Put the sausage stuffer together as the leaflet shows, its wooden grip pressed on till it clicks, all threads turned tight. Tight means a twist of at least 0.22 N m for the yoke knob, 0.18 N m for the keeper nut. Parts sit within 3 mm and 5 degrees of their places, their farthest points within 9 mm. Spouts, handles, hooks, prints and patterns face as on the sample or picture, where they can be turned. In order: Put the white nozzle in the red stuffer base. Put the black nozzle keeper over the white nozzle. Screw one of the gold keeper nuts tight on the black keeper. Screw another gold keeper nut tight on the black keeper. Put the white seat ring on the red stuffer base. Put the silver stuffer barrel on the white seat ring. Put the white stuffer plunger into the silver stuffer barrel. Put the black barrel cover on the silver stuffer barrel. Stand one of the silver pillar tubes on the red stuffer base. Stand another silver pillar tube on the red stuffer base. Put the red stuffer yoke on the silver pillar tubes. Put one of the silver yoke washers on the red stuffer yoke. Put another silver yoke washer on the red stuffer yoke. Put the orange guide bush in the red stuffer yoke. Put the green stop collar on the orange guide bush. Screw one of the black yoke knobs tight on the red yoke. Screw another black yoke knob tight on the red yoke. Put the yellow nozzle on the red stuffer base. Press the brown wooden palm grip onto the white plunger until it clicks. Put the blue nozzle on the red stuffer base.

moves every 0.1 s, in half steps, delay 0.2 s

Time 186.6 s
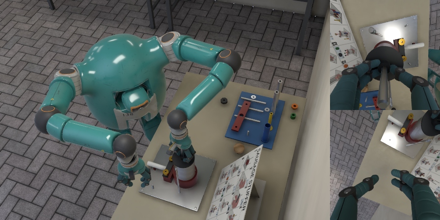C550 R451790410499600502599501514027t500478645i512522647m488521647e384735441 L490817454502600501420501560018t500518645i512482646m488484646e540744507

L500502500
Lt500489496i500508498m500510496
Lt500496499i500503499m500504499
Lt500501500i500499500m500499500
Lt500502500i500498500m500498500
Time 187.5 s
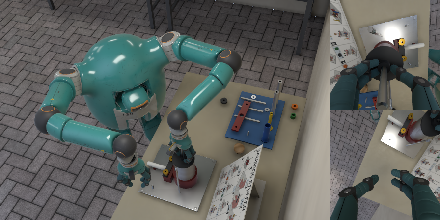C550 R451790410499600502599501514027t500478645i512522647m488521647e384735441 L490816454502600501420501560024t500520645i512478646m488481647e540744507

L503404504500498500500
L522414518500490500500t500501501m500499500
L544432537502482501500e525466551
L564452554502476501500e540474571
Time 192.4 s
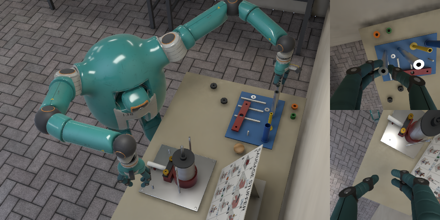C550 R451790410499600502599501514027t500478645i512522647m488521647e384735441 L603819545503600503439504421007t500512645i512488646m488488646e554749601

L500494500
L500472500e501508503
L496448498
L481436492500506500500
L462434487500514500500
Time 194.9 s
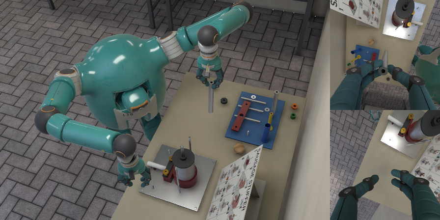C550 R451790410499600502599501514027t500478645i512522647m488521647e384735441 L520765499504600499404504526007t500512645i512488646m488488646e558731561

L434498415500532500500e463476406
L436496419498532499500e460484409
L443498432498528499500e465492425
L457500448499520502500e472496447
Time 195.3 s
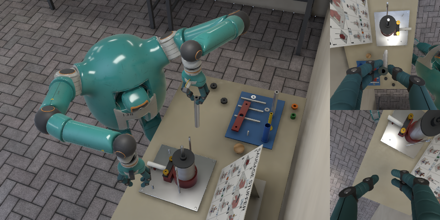C550 R451790410499600501599501514027t500478645i512522647m488521647e384735441 L505765481503600499413503549007t500512645i512488646m488488646e551726539

L476498472499512502500
L495498493
L502498501
hold
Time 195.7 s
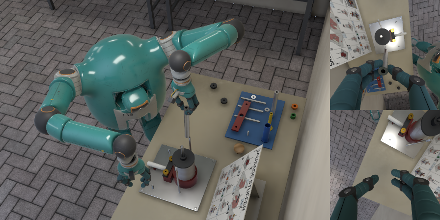C550 R451790410499600502599501514027t500478645i512522647m488521647e384735441 L497765471503600499421503561007t500512645i512488646m488488646e544724527

hold
L502502496
L505504496
L506506497
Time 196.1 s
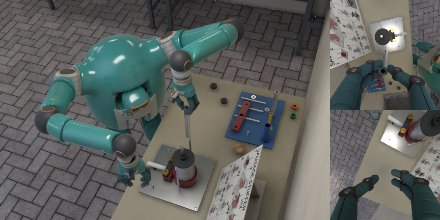C550 R451790410499600502599501514027t500478645i512522647m488521647e384735441 L497765471502600498421503561007t500512645i512488646m488488646e544724527

L506504497
L504502497
hold
hold
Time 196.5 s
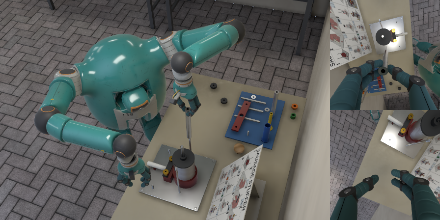C550 R451790410499600502599501514027t500478645i512522647m488521647e384735441 L498766470502600498420503561007t500512645i512488646m488488646e544725526

L500500500
hold
L501502503
L501506503
L499510502
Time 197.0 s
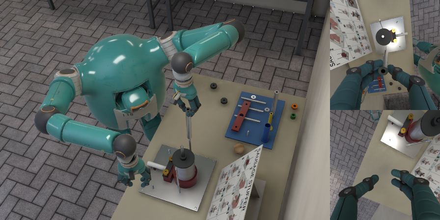C550 R451790410499600502599501514027t500478645i512522647m488521647e384735441 L498766470502600498421503561007t500512645i512488646m488488646e545725526

L500512500
L500510500
L500510500
L500510500500498500500
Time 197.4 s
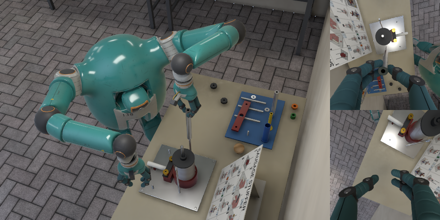C550 R451790410499600502599501514027t500478645i512522647m488521647e384735441 L498768471502600498421503561007t500512645i512488646m488488646e545726527

L500508500500484500500
L500506500500470500500
L500504500498464499500
L500504500500470500500
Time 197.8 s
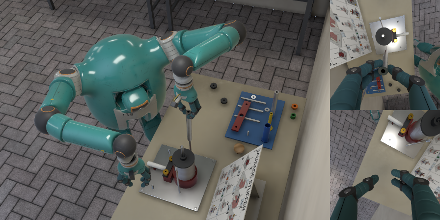C550 R451790410499600502599501514027t500478645i512522647m488521647e384735441 L498770471503600498417503556007t500512645i512488646m488488646e546727527

L500506500500496500500
L500506500500522500500
L500504500500534500500e502502501
L500504500500534500500
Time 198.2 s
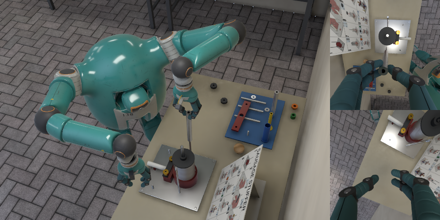C550 R451790410499600502599501514027t500478645i512522647m488521647e384735441 L498772471503600499409503541007t500512645i512488646m488488646e546726527

L500506500500522500500
L500508500
L500504500
hold
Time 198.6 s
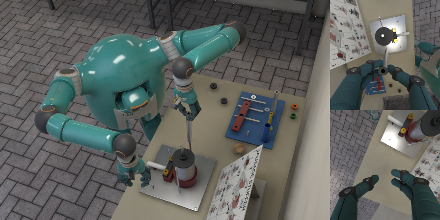C550 R451790410499600502599501514027t500478645i512522647m488521647e384735441 L498773471503600498420503560007t500512645i512488646m488488646e546728527

hold
L498510504
L495522504
L496542503
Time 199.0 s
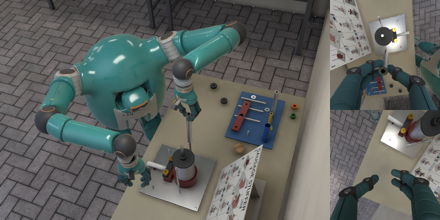C550 R451790410499600502599501514027t500478645i512522647m488521647e384735441 L498774471503600498420503561007t500512645i512488646m488488646e546728527

L500560500
L502570501
L500570500e511522497
L500572500e508524493
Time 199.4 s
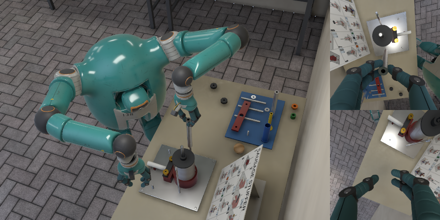C550 R451790410499600502599501514027t500478645i512522647m488521647e384735441 L498785471503600498420503561007t500512645i512488646m488488646e548731526

L500572500e508524493
L500572500
L502572501
L503572499
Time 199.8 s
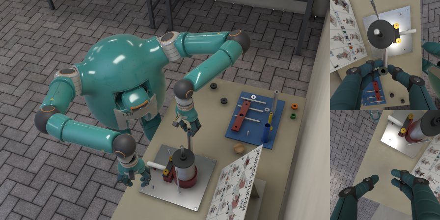C550 R451790410499600502599501514027t500478645i512522647m488521647e384735441 L498800471503600498420503560007t500512645i512488646m488488646e550737524

L501568498
L503554499
L503536499
L503518499
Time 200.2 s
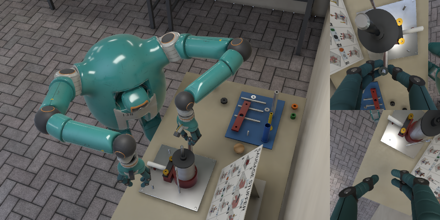C550 R451790410499600502599501514027t500478645i512522647m488521647e384735441 L498816471502600498420503560007t500512645i512488646m488488646e552744522

hold
hold
hold
L501500498
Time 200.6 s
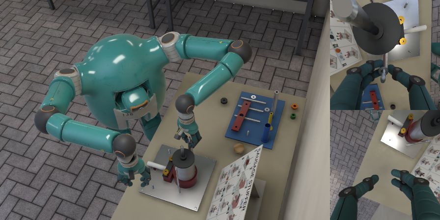C550 R451790410499600502599501514027t500478645i512522647m488521647e384735441 L498819471502600498420503561007t500513645i512488646m488488646e552746521

hold
hold
hold
L500500500
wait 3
Lt500482491i500514494m500514494
L501502498t500491496i500507497m500507497
L503504499t500501500i500500501m500500501
Lt500501500i500498500m500498500
L502500501t500502500i500497500m500497500
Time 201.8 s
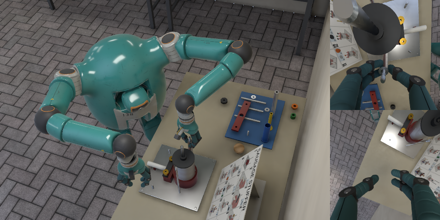C550 R451790410499600502599501514027t500478645i512522647m488521647e384735441 L498819471502600498420503560008t500513645i512488646m488488646e552746521

L500474500t500503500i500496500m500496500
L502444501t500501500i500498500m500499500
L515426510500494500500t500504500i500495500m500496500
L532426521500484500500t500504500m500496500
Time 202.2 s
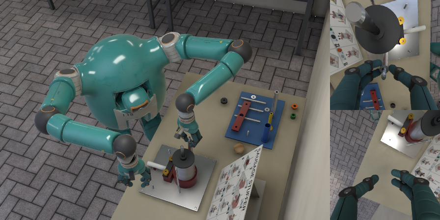C550 R451790410499600502599501514027t500478645i512522647m488521647e384735441 L498815471502600498420503560015t500517646i512484647m488485646e552746521

L558446535500472500500
L579470548500464500500e530488588
L588484555502460501500m500499500e530496597
L590484556500458500500e523498598
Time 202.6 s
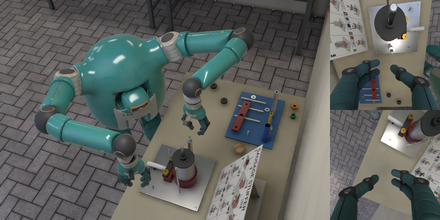C550 R451790410499600502599501514027t500478645i512522647m488521647e384735441 L508802477503600498412504547023t500521646i512480647m488481646e555740531

L591488555501458498500
L591488555501458498500
L589492554500460500500
L591496555500460500500
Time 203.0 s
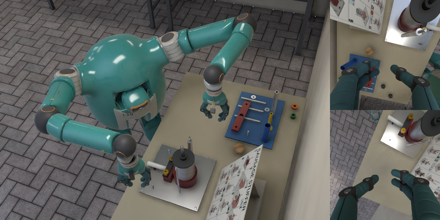C550 R451790410499600502599501514027t500478645i512522647m488521647e384735441 L528799489503600499402504517023t500521646i512480647m488480646e561740553

L593498556502458501500
L590500556503458499500
L591504555501460498500
L591506555501460498500
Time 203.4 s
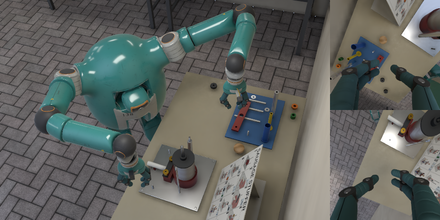C550 R451790410499600502599501514027t500478645i512522647m488521647e384735441 L548798501503600500401503486024t500521646i512480647m488480646e562743572

L590508556500458500500
L589512554500458500500
L589518554501460498500
L589524554501460498500
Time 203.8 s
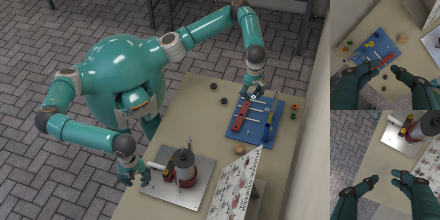C550 R451790410499600502599501514027t500478645i512522647m488521647e384735441 L568799512502600501410503456024t500521646i512480647m488480646e559745585

L587526553501460498500
L584526551499462497500
L568520543499468497500
L549516531501476498500
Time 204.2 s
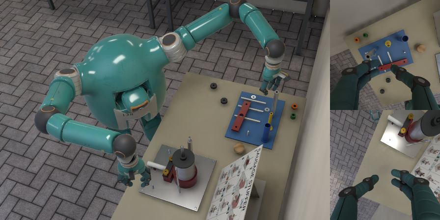C550 R451790410499600502599501514027t500478645i512522647m488521647e384735441 L588804524502600502428503431024t500521646i512480647m488480646e557746591

L526508516500488500500
L507502504500496500500
hold
hold
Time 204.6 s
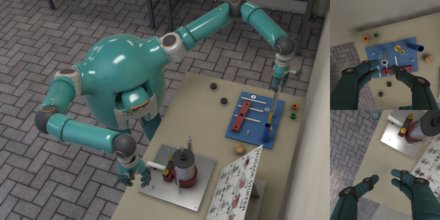C550 R451790410499600502599501514027t500478645i512522647m488521647e384735441 L597807529502600502439503421024t500521646i512480647m488480646e557746592

hold
L498516499
L496534498
L496542500
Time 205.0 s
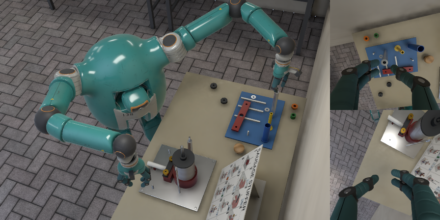C550 R451790410499600502599501514027t500478645i512522647m488521647e384735441 L597807529502600502439503421024t500521646i512480647m488480646e557746592

L496540500
L498534499
L499530502t500496500i500504500m500504500
L502518501t500495500i500505500m500505500
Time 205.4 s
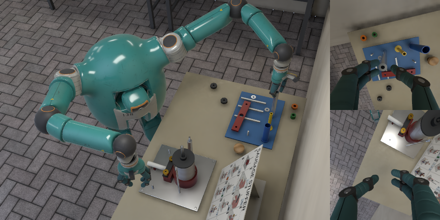C550 R451790410499600502599501514027t500478645i512522647m488521647e384735441 L596816529502600502439503421024t500521646i512480647m488480646e557746592

L500504500501502498500t500495500i500505500
L500500500t500495500i500505500m500505500
L500500500500500500500t500495500i500505500m500505500
Lt500499500i500505500m500505500
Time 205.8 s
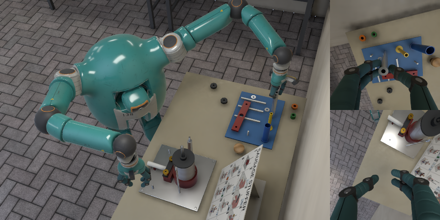C550 R451790410499600502599501514027t500478645i512522647m488521647e384735441 L596819529503600503439504421014t500516646i512485647m488485646e558746591

L500500500t500496498i500503499m500503499
Lt500488494i500508496m500508496
Lt500480491i500513494m500513494
Lt500480490i500514493m500514493
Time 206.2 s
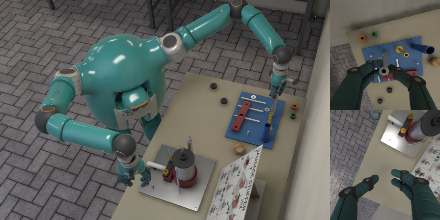C550 R451790410499600502599501514027t500478645i512522647m488521647e384735441 L596819529503600503439504421010t500515646i512487647m488487647e558746591

Li500514494m500515494
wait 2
L500472500
L497446496
L482442484502504505500
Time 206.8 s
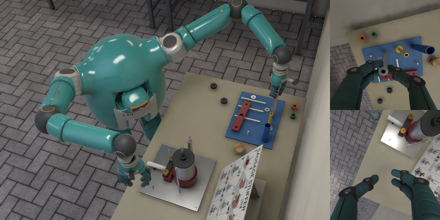C550 R451790410499600502599501514027t500478645i512522647m488521647e384735441 L596819529503600503439504421007t500512645i512488646m488488646e558746591

L463450467503510508500
L443462450505518512500
L429472438508524515500
L421474431509528514500
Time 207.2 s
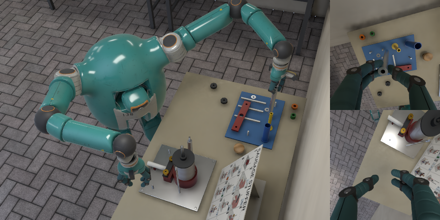C550 R451790410499600502599501514027t500478645i512522647m488521647e384735441 L592808526500600504436503423007t500512645i512488646m488487646e558746590

L420472433505530512500
L420470433504530509500
L421470431503528508500e508492437
L422474430499528506500
